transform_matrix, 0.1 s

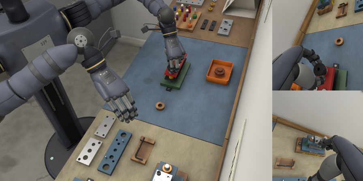R 573 38 312, 0 0 -100, 100 0 0, 96, tips 15 -12 123, 21 106 124, 4 106 125, -13 107 122, -28 104 102. L 442 415 116, 0 0 -100, -88 47 0, 30, tips 15 -24 124, 23 -70 125, 6 -69 125, -10 -43 56, -22 -42 51. Camera 1002 -218 915, -54 40 -74, 68 73 -10
right matrix: 0.000 1.000 0.000 0.573 1.000 0.000 -0.001 0.038 -0.001 0.000 -1.000 0.312; gripper: 0.096; thumb: 0.015 -0.012 0.123; index: 0.021 0.106 0.124; middle: 0.004 0.106 0.125; ring: -0.013 0.107 0.122; little: -0.028 0.104 0.102
left matrix: -0.473 -0.881 0.004 0.442 -0.881 0.473 0.005 0.415 -0.006 -0.001 -1.000 0.116; gripper: 0.030; thumb: 0.015 -0.024 0.124; index: 0.023 -0.070 0.125; middle: 0.006 -0.069 0.125; ring: -0.010 -0.043 0.056; little: -0.022 -0.042 0.051

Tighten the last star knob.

right matrix: 0.000 1.000 0.000 0.573 1.000 0.000 0.000 0.037 0.000 0.000 -1.000 0.312
left matrix: -0.769 -0.639 -0.002 0.441 -0.639 0.769 -0.003 0.413 0.003 -0.001 -1.000 0.115; gripper: 0.015; thumb: 0.019 -0.044 0.119; index: 0.022 -0.060 0.123; middle: 0.006 -0.061 0.122; little: -0.021 -0.042 0.051
